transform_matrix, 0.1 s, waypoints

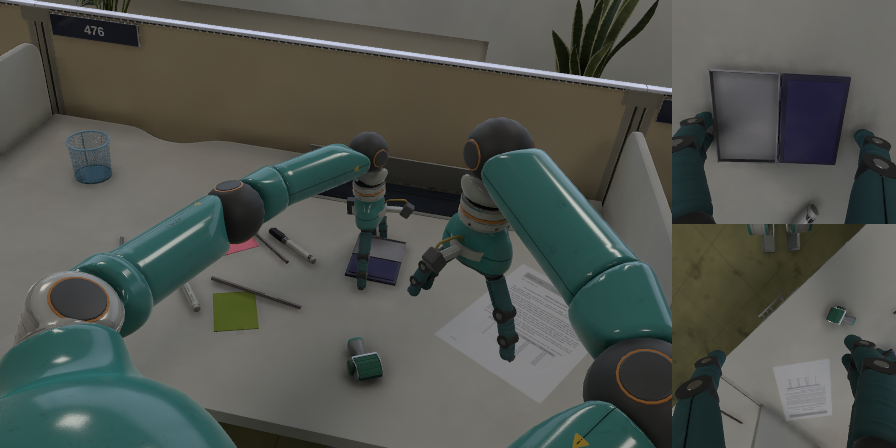R 507 -1 1000, 0 0 -100, 0 100 0, 126, tips 0 -75 146, 12 74 147, -12 74 147. L 711 374 759, 7 -8 -99, -79 -61 -1, 126, tips 0 85 139, 12 -82 142, -12 -85 140. Camera -46 -375 1576, 54 61 -57, 78 -63 6
right matrix: -1.000 0.001 0.001 0.507 0.001 1.000 0.000 -0.001 -0.001 0.000 -1.000 1.000; gripper: 0.126; thumb: 0.000 -0.075 0.146; index: 0.012 0.074 0.147; middle: -0.012 0.074 0.147
left matrix: 0.606 -0.792 0.072 0.711 -0.788 -0.610 -0.083 0.374 0.109 -0.007 -0.994 0.759; gripper: 0.126; thumb: 0.000 0.085 0.139; index: 0.012 -0.082 0.142; middle: -0.012 -0.085 0.140

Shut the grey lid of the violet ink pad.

left matrix: 0.606 -0.792 0.072 0.710 -0.788 -0.610 -0.082 0.374 0.109 -0.007 -0.994 0.763; thumb: 0.000 0.073 0.146; index: 0.012 -0.069 0.147; middle: -0.012 -0.072 0.147
